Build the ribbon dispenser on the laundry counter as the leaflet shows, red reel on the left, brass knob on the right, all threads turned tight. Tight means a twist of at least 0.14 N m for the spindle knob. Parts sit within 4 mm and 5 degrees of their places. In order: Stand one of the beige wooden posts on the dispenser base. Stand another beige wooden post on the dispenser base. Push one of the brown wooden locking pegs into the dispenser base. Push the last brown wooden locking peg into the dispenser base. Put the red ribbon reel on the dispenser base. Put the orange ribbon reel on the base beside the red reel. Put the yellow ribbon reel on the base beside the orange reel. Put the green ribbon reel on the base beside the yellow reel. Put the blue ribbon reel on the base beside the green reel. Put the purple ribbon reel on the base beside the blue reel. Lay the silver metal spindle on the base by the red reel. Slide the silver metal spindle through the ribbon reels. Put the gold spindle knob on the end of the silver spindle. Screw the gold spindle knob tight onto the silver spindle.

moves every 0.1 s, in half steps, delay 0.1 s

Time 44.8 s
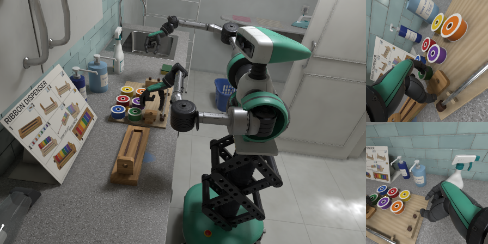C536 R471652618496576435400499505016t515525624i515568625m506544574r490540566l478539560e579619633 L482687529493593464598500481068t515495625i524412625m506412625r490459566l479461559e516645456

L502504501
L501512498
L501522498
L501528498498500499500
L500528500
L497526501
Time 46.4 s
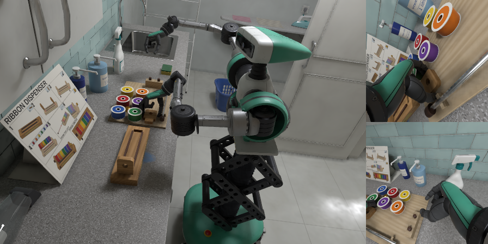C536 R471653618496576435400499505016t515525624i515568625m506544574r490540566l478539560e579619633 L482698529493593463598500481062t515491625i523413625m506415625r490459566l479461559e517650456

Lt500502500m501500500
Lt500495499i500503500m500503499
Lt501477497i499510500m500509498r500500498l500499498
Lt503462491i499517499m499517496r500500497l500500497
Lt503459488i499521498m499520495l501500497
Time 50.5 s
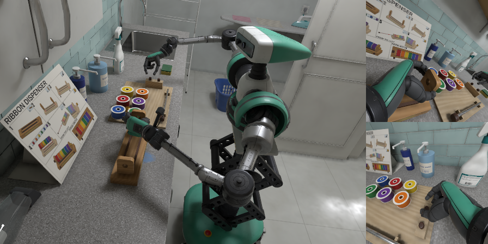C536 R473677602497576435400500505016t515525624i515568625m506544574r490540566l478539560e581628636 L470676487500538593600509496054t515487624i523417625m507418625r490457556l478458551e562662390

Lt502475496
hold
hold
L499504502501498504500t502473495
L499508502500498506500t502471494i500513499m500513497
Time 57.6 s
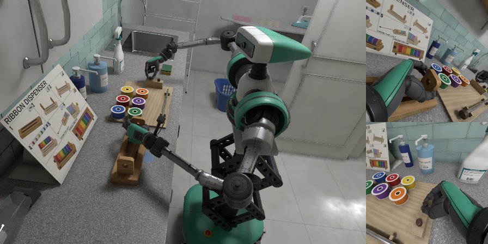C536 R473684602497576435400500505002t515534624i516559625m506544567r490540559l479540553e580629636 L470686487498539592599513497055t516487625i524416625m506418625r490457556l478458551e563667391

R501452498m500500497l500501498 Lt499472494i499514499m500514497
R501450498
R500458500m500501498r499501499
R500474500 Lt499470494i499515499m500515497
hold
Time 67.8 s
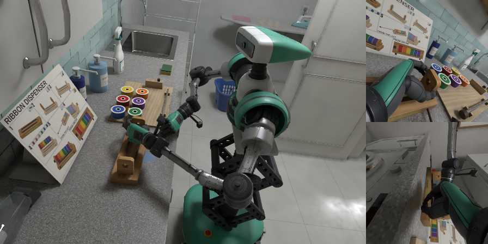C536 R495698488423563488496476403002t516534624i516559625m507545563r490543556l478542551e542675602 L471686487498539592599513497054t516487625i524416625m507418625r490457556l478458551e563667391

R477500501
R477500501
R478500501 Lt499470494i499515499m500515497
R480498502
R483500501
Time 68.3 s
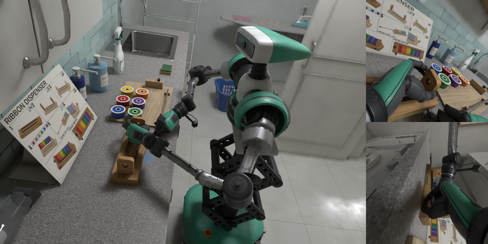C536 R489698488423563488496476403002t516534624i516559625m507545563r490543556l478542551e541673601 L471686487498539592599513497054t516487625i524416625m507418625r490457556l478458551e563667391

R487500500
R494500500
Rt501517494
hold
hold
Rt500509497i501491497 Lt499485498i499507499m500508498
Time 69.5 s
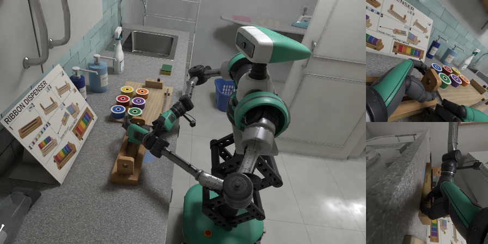C536 R487697488423563488496476403006t517532624i516561625m507545563r490543556l478542551e541673601 L471686487498539592599513497060t516490625i524414625m507415625r490457556l478458551e563667391

Rt498486500i499515500r500497504l500499503 Lt499509500i500493500m499493500r500501503l501502505
Rt498485500i499516500m500499508r500498507l501498506 Li500496500r500502507l500501504
Rt498489499i499512500r500499505l500500504 Lt500502500i500501500m499499500r500500504l500501503
Ri499507500m500500506r500499503l500499502 Lt500499500r500500504l500500502
Rt499499500i500503500m500500504r500500504l500499503 Lt500499500r500500502
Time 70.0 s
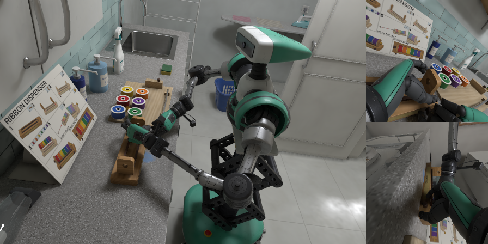C536 R487698488423563488496476403029t515516624i515577625m507544571r490540563l479540557e541673601 L471686487497539592599513497075t515499624i524408625m506408625r490459562l478460556e563667391

Rt500504501i500497501 Lr500500502l501500502
Rt500505501i500496501
Lr500500502l500500502
Lr500501501
Rt500509498i501490498m500500498r500500498l501500499
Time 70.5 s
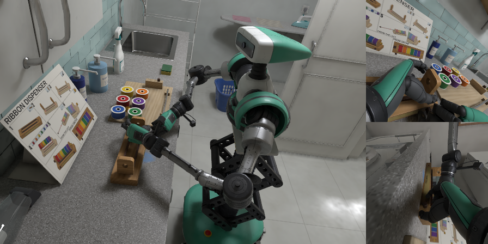C536 R487697488423563488496476403025t515520624i515576626m507543574r490540566l478539559e541673601 L471686487497539592599513497074t515498624i524408625m506408625r490459565l479460558e563667391

Rt501516497i502483497m500500497r500500497l501500497 Lr500501501
Rt501519496i502481496m500500497 Ll501501501
Rt499494501i499506501m500500502r500500501l500500501
Rm500500502l500500502
Rt499485502i498514502
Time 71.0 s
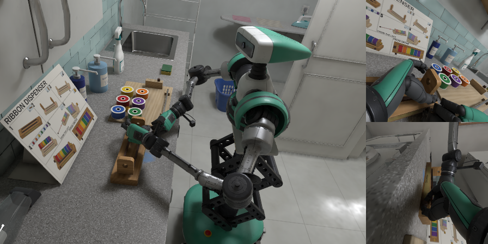C536 R487698488423563488496476403009t516530623i516565624m507543573r490540564l479539558e541673601 L470686487497539592599513497074t515498624i524408625m506408625r490460566l479461560e563667391

Rt499489501i499505500m500500501r500500501l500500501
Rt499492501i500501500
Ri500499500
Rt498497500
Rt498499500 L500498500
R504494501t498501500 L500494494
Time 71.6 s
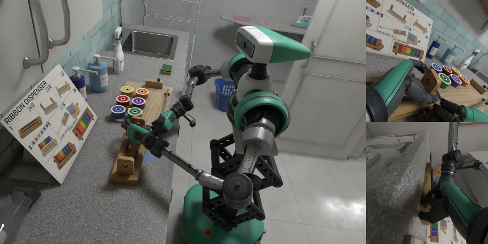C536 R487698488423563488496476403027t516516625i515574625m507543574r490540566l479539559e541673601 L471686487497539592599513497074t515498624i524408625m506408625r490460566l479461560e563667391

R513488500t498502500i500499500 L500488487
R523476499t499503500 L499476477
R529466501t501504500 L500462468
R528452511499502497500e496476513 L498448457501500498500
R521444524496504494500e499468523 L498438444501500496500
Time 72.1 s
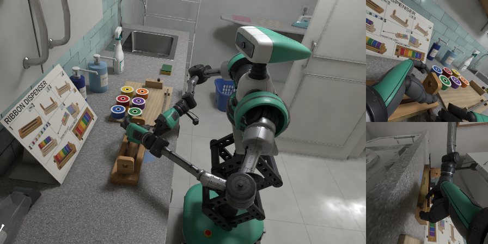C536 R491693488423563488496476403024t514519625i515573625m507543574r490540566l479539559e540672602 L470681482497539592599513497074t515498624i524408625m506408625r490460566l479461560e565664390

R513446542489510488500e513470538 L496438429501500496500
R504454558485516482500 L496444417501500496500
R499462567480520477500 L497454408500502494500
R496470568479520476500 L496464404500502494500
R494476570479520476500 L494474399502502494500
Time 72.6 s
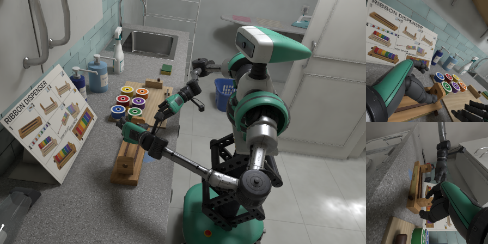C536 R494681500430570488483468407022t515521625i515573625m507543574r490540566l479539559e545665612 L469667463498538592600509498074t515498624i524408625m506408625r490460566l479461560e572655385

R493480571479520476500 L494484397501500496500
R492482573479520474500 L495492395501500496500
R492484573479520474500 L495502395499500496500e503522503
R492484573479520474500 L495516395500502494500e494550511
R492486573480520477500 L496534399501500492500e487550513
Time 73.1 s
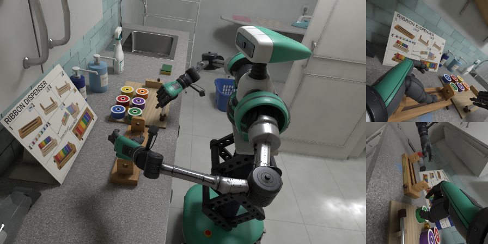C536 R493676519445582484459457420022t515521625i515573625m507543574r490540566l479539559e558659625 L468663436500538593600506498074t515498624i524408625m506408625r490460566l479461560e576651383

R492488573480520477500 L496552418500500494500e485538512
R492488575479520474500 L496570442499500496500e485534512
R492488575479522474500 L497566472501500496500
R490490575479522476500 L499552491
R492492575479520476500 L500528500499500497500
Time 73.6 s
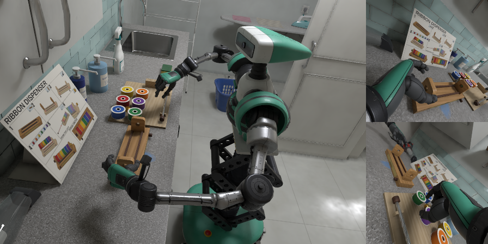C536 R492673538461589477435456438022t515521625i515573625m507543574r490540566l479539559e574649634 L468676418502537593600501498074t515498624i524408625m506408625r490460566l479461560e574661386

R491494577479520474500
R491494577479520474500
R492494575479520476500
R492496575479520476500
R492498575479520476500 L500500500
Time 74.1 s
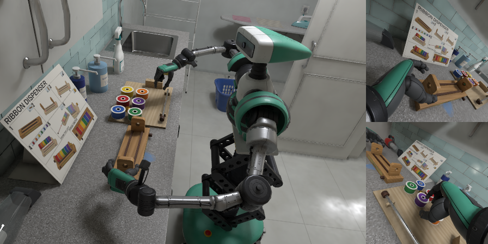C536 R490672557476590465417462460022t515521625i515573625m507543574r490540566l479539559e587642638 L468680418502537593600500498074t515498624i524408625m506408625r490460566l479461560e573663387

R492498575479520474500
R492498575479520474500
R492500575479520474500
R494504576479520476500
R493506578479520476500
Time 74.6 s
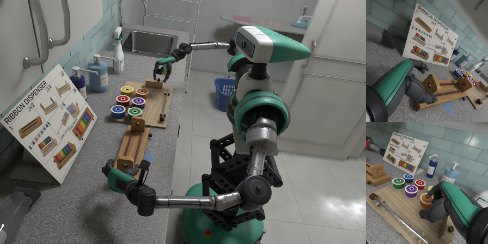C536 R488671576489586450404477482022t515521625i515573625m507543574r490540566l479539559e594637638 L468680418502537593600499498074t515498624i524408625m506408625r490460566l479461560e573663387

R491508577479520476500
R492514575480518477500
R492520573484516480500
R495524559490510486500
R497524541496506492500
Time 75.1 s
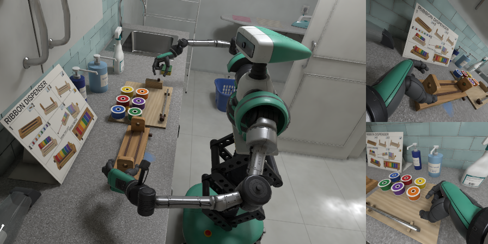C536 R486674595496577436400496501022t515521625i515573625m507543574r490540566l479539559e596636638 L468680418502537593600499498074t515498624i524408625m506408625r490460566l479461560e573663387

R497514520499502497500
R500504506
R500500500
hold
hold
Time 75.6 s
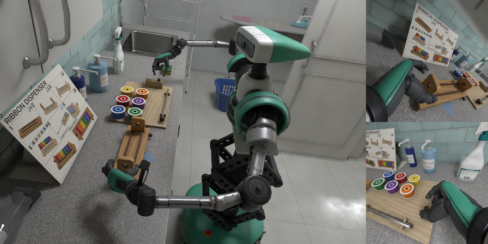C536 R485677601497576435400500503022t515521625i515573625m507543574r490540566l479539559e595637638 L468680418502537593600499498074t515498624i524408625m506408625r490460566l479461560e573663387

R500506500 L501502504
R500514500 L499506508
R502522501 L499512515
R502524501 L501514517500502500500
R502526501 L502516520
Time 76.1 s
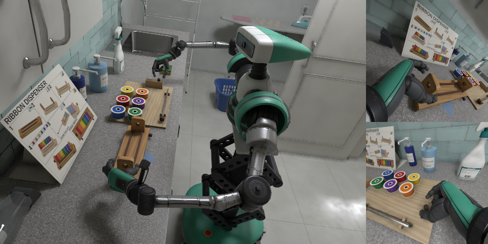C536 R485680601497576435400499503022t515521625i515573625m507543574r490540566l479539559e595637638 L468682420503537593600499497074t515498624i524408625m506408625r490460566l479461560e573664387

R499522502500502500500 L502516520
R500518500 L501514515
R500512500 L501508511
L501504504
R500502500
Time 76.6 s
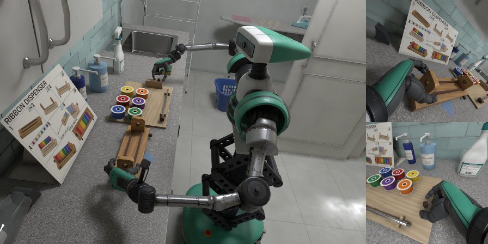C536 R485685601497576435400500504022t515521625i515573625m507543574r490540566l479539559e594638638 L468685424503537593600499497074t515498624i524408625m506408625r490460566l479461560e574665388

L500500500
hold
Rt500503500i500498500 Lt500498500i500503500m500503500
Rt500509500i500492500 Lt500492500i500508500m500508500
Rt500513500i500488500 Lt500489500i500512500m500512500
Rt500513500i501488500 Lt500489500i500510500m500510500
Rt500505499i500497500 Lt500492500i499504500m500504500r500500499l500500499
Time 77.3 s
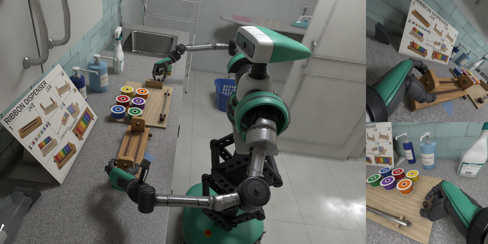C536 R485685601497576435400500504014t515526625i515566625m507543574r490540566l479539559e594638638 L468685424503537593600499497061t515492625i524416625m506415625r490460566l479461560e574666388

Rt501509497i502492497m500500498r500500499l500500499 Lt501477497i499509499m500509498r500500497l500500498
Rt501510497i502490497m500500497r500500497l501500497 Lt503462491i498517497m499516495l501500497
Rt501511497 Lt503461490i499519497m499518495r500500497
Rt500508498i500493498m500500497r500500497 Lt503459488i498523496m499522494r500500497l501499497
Rt500507498m500500497r500500497l501500497 Lt503460488
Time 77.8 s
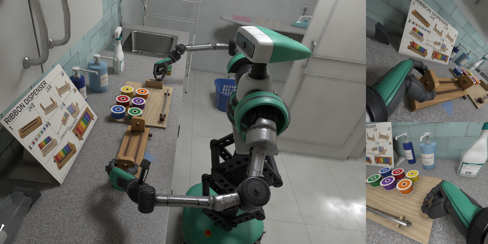C536 R485685601497576435400500504002t515535624i516560625m507543572r490540564l479539557e594638638 L468685424503537593600499497054t515487625i523418625m506418625r491460563l479461557e574666388

Rm500500497 Lt502464491i499521497m500520495r500500497l500500498
Rt501507498m500500497r500500497 Lt502470493i499517498m500516496r500500497l500500498
Rm500500497r500500497l500501498 Lt501476495i499514498m500513497l500500498
R500498500 Lt500483497i499510499m500509498r499499497l500499498
R500490500m500500497r500501498l500501498 Lt500488499i500507500m500507499l500499498
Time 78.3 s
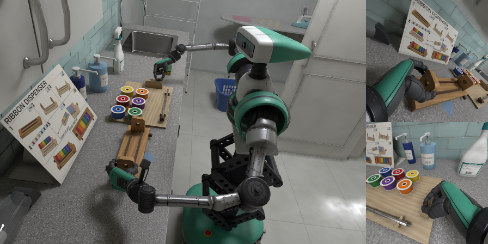C536 R485685601497576435400500504002t515534624i516560625m507544567r491540560l479539554e594638638 L468685424503537593600499497054t515488625i524419625m506418625r491460559l479460554e574666388

R500478500 L500502500
R502462501 Lt501483498i500509499m500509498r500499499l500499499
R501448496m500501498r499501499l500501499 Lt501474496i499513499m500513498
R503440480502498501500 L503502499t502466492i498517497m500517496r500498499
R506444458503496503500 Lt502465492i498518497
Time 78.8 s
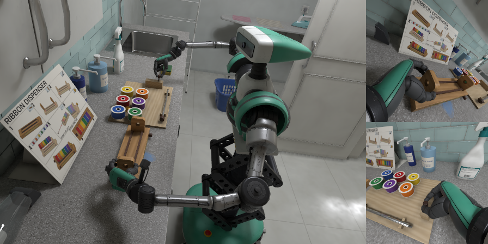C536 R485678601497576435400500504002t515534624i516560625m507544564r490541558l479540552e595637638 L468685424503537593600499497055t515489624i524419625m507419625r490459557l478459551e574666388

R511462428509492511500r500501499l500501500
R515478404515486520500 Lt501468493i498517497m499517496
R516490389518482523500r500501499 Lt501471494i499516498m499516496
R517496386519480525500r500501499 Lt501474495i499514498m499514497r500499499
R517502386518480527500 Lt500477496i499512498m499512497
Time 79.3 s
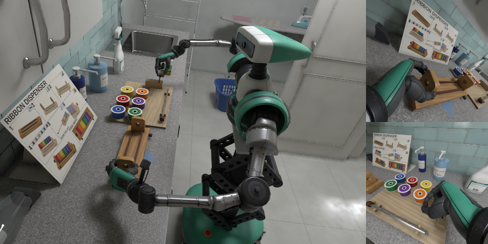C536 R488670582493581442401488495003t515534624i516560625m507545563r490542557l478542551e596636638 L468685424503537593600500497054t516488624i524419625m507418625r490457556l478459551e574666388

R517502386520480528500 Lt500479497i499511499m499511498
R517504386521480526500 Lt500481497
R517506387521482526500
R517508387521482526500e434536490 Lt500480497i499512499
R517508387520480528500e425542483 Lt500476496i499515498m500514497
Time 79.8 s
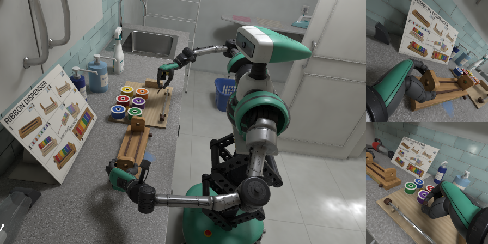C536 R492671553482588456409468474003t515534624i516560625m507545563r490543556l478542551e586642637 L468686424503537593600500497054t516488624i524418625m506418625r490457556l478459551e574666388

R514506389520480528500e416548474 Lt500473495i498516498m500515497
R516510389518482527500e410554461 Lt500471494m500516496
R516510389520482528500
R516510389520480528500 Lt500472495i499516498
R514512389521480526500
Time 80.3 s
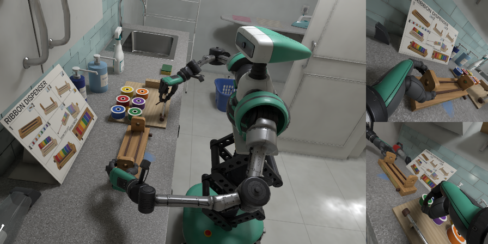C536 R496674524467589468425455452003t515534624i516560625m507545563r490543556l478542551e564655629 L468686424503537593600500497054t516487624i524418625m507418625r490457556l478459551e574666388

R514514389521480526500 Lt500473495i499515498m499515497
R516514389520480528500t501508498i501492498e420538410 Lt500474495m499514497
R516514389520482528500t501510497i501491497e425528408 Lt500476496i498513499
R514516389520482528500t502512496i502489496e434520402 Lm499513497
R514518389521480526500t502514495i502487495e443514401 Lt500477496
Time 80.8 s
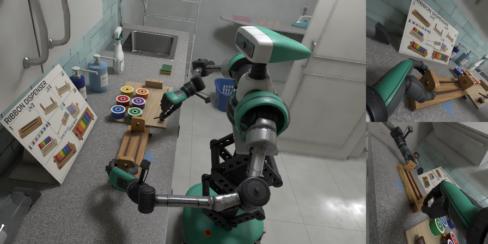C536 R499677496451584477447450431003t515535624i516560625m507545563r490543556l478542551e542666608 L468685424503537593600499497054t516488624i524418625m507418625r490457556l478459551e574666388

R513518391521480526500t502516495i503485495e451508401
R511520390519480525500t502517494i503484494e460504400 Lt500476496
R509522391518480527500e466498400
R509522391520480528500i502483494 Lt500474495i499515498m500514497
R508526393521480526500
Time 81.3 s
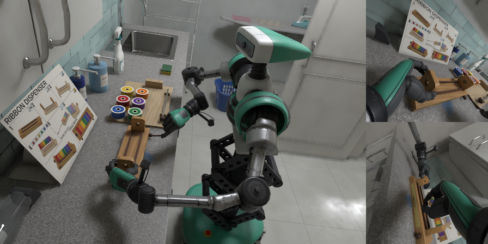C536 R502682467435574482472455415002t515536624i516560625m507545563r490543556l478542551e529668581 L468685424503537593600500497054t516488624i524418626m506418625r490457556l478459551e574666388

R506526392519480525500
R504532394516482522500 Lm499514497
R499534394513486517500e517518406
R491540400508492509500e528528410
R486544411503496503500e537540420 Lt500475496i499514498
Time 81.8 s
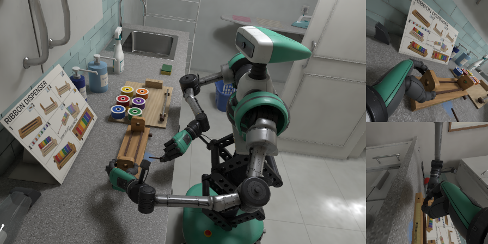C536 R503689439423562482494466406002t515536624i516560625m507545563r490543556l478542551e528668555 L468686424503537593600500497054t516488624i524418625m506418625r490457556l478459551e574666388

R480542439e533534446
R477534467e520520471
R480520489e508506490
R488510498
Rt501511496i502489496
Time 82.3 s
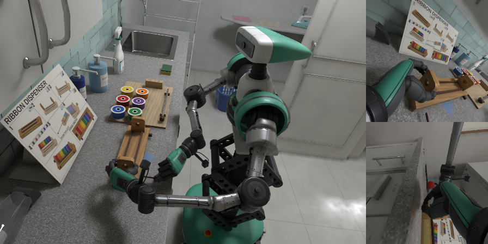C536 R499697424423561482496468405002t515536624i516560625m507545563r490543556l478542551e534674541 L468686424503537593600500497054t516488624i524418625m506418625r490457556l478459551e574666388

Rt500506498i501493498l500500499
R497502501
Rt501507498
Ri501493498
hold
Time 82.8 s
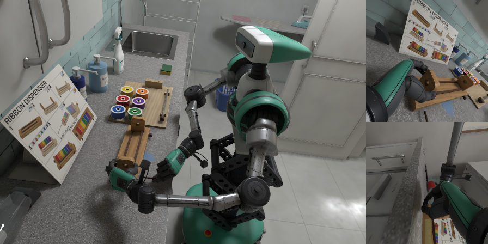C536 R498698424423561482496467406003t515535624i516560625m507545563r490543556l478542550e535674541 L468685424503537593600500497054t516488624i524418625m506418625r490457556l478459551e574666388

hold
R500498500
R497498501
R496498501
R494500500500498500500
R492498499
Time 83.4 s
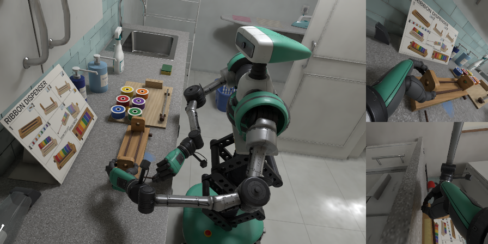C536 R497698425423561482496467406003t515535624i516560625m507545563r490543556l478542550e534674542 L468685424503537593600500497054t516488624i524418625m506418625r490457556l478459551e574666388

R491498501
R491498501
R492500499
R494500500
hold
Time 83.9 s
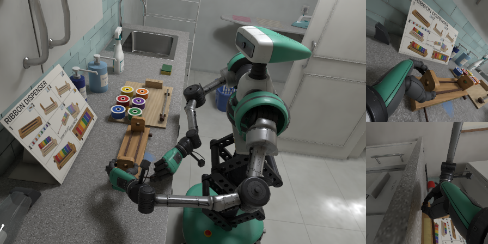C536 R495698425423561481497467406003t515535624i516560625m507545563r490543556l478542550e534673542 L468685424503537593600500497054t516488624i524418625m506418625r490457556l478459551e574666388

hold
R500498500
hold
hold
R500500500
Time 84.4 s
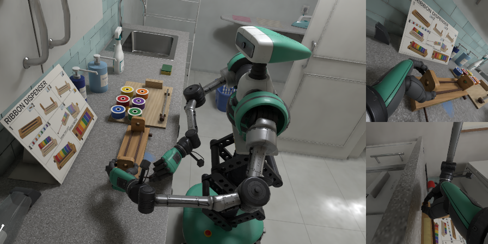C536 R495698425423561481497467406003t515535624i516560625m507545563r490543556l478542550e534673542 L468685424503537593600500497054t516488624i524418625m506418625r490457556l478459551e574666388

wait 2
R496500499 Lt499475495
R492500499
R487498500
R483498501 Lt499474495
R478500501
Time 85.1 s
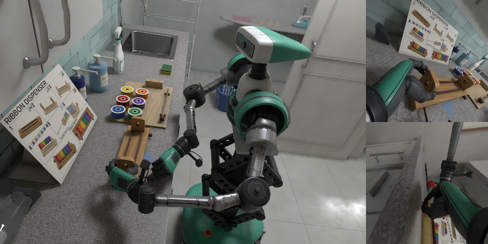C536 R492698425423561481497467406003t515535624i516560625m507545563r490543556l478542550e534673542 L468685424503537593600500497054t515488624i524418625m506418625r490457556l478459551e574666388

R477500501499498502500
R478500501
R478500501
R480498502
R483498501
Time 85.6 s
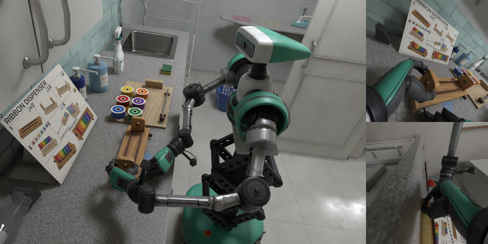C536 R487698425423560480498467406003t515535624i516560625m507545563r490543556l478542550e533672542 L468685424503537593600499497054t515488624i524418625m506418625r490457556l478459551e574666388

R489500501
R494500498
hold
Rt500508498i502492498l500500501
Rt499509497i501491497 L500502500
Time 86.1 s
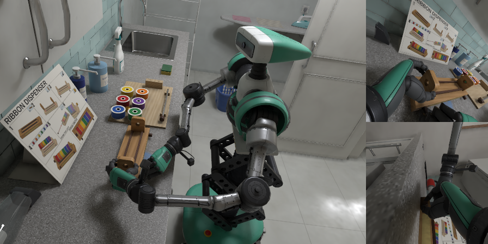C536 R485698425423560480498467406003t516534624i516560625m507545563r490543556l478542550e533671542 L468685424503537593600500497054t515488624i524418625m506418625r490457556l478459551e574666388

Rt499510497i501490497
Rt500512496i502489496
Rt500513496i502488496
Rt500511497i502490497 Lt500481497i499510499m500510498
Rt500503499i500497499 Lt500494500i500504500m500504500
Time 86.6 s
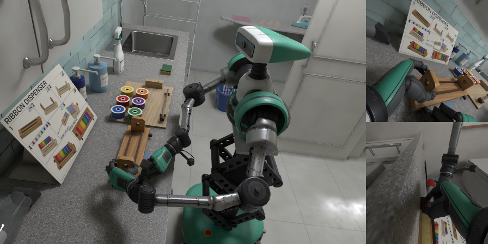C536 R485698425423560480498467406002t516534624i516559625m507545563r490543556l478542551e533671542 L468685424503537593600499497054t515488624i524418625m506418625r490457556l478459551e574666388

Rt500499500i500501500 Lt500501500i500499500m500499500
Rt500498500i499502500 Lt500501500i500499500m500499500
Rt500498500 Lt499501500i500498500m500498500
Rt499498500i499502500 Lt499502500i500498500m500498500
Rt499494500i499506500m500500502r500499501l500499501 Lt500507500i500495500m500495500r500501501l500501501
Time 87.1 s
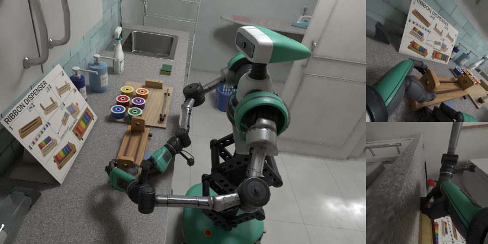C536 R485698425423560480498467406006t516532624i515561625m507545563r490543556l478542551e533671542 L468686424503537593600499497059t515490624i525416625m507416626r490457556l478459551e574666388

Rt499487500i500511500m500498504r500499502l500500503 Lt500509500i499492500m500492500r500501502l500501504
Rt499485500m499499507r500498506l500499504 Lt500507500i499494500m500494500r500502506l500501503
R499500502t498487500i500506500m499500504r500499504l501497504 Lt500503500r500501504l501501506
Rt499490500m499500506r500497504l501498505 Lr500502507
Rt499493500m500500505r500498503 Lr500501505l501501504
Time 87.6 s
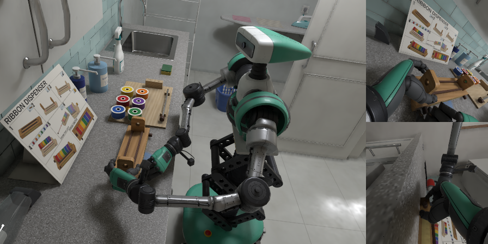C536 R485697425423560480498467406023t515520624i515572625m506544569r490541561l478539556e533671541 L468686424503537593600499497075t515498624i524408625m507408626r490459561l479460556e574666388

Rm500500502r500499503 Lr500501503l500500502
Rm500500502r500500502l501500502 Lr500500502
Rt500496501
Rm500500502r500501502
Rt500497501
R497500501 Lt500502500i500498500m500498500
R504496501t501497501 L498494493
R510488501t501498501 L498484487
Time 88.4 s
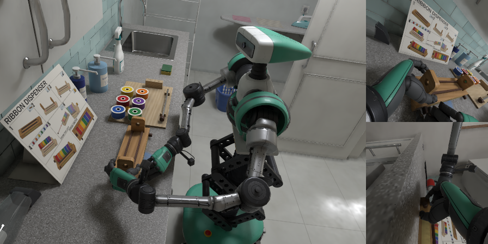C536 R485697425423560480498467406024t514519624i515573625m506543574r490540566l479539560e533671542 L468686424503537593600500497075t515499624i524408625m507408626r490460566l479461559e574666388

R522476499e492488504 L498470480
R529464501t500503500 L497456482
R531450515497502497500t500504499 L493442508496504501500
R522442535494506492500 L488434542491506503500
R510442565490510486500t500502500e479486556 L483442577488510504500e474482502
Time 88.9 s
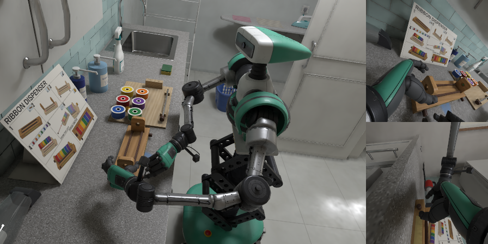C536 R490691426423561480497466406024t515519625i515573625m506543574r490540566l479539560e531669544 L467677421504538592600500496078t515500624i524407625m507407626r490460566l479461559e572663387

R500448589485514480500e478488577 L480458599488512504500
R495456604484516478500e487498590 L478472611486512504500
R491462609484518478500e497508592 L477482613486510504500
R491466609484518478500e504510594 L477488613485510506500
R490470611484516478500e511508594 L477494613485510506500
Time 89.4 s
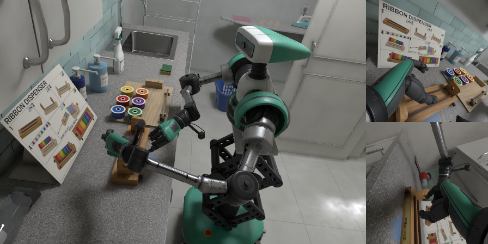C536 R491678448431570481480457412022t515521625i515573625m506543574r490540566l479539560e527668563 L462667446512549586599502485078t515500624i524407625m507407626r490460566l479461559e562662390

R490472613482516477500e516506596 L477498613485512506500
R490474613484518478500e521504594 L478502615486512504500
R490474613484518478500e528500592 L478506615486510504500
R490476613484516478500e535496592 L479506613485510506500
R489476614484516478500e540492594 L479508613485510506500
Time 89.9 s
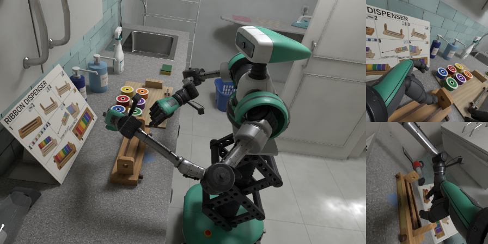C536 R489671477443579478459450423022t515521625i515573625m506543574r490540566l479539560e532670588 L456668475519560578597503474078t515500624i524407625m507407626r490460566l479461559e545665401

R487478614484516478500e545488591 L479512613486510504500
R487478614482516477500e553482587 L477514613486510504500
R487478614483516475500 L477516613485512506500
R487480614485516476500 L479518613485512506500
R487480614484516478500 L479522613485510506500
